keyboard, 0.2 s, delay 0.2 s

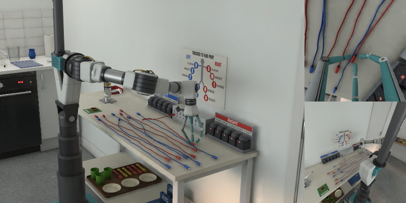R 220 814 1983, 8 100 -6, 89 -4 45, 29, tips 0 -21 200, 18 10 200, -18 11 199. Base. Camera 838, 0 29 96, 100 0 0

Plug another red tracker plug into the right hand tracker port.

> f3 x14 thumb 0 3 0 index -3 -2 0 middle 2 -1 0
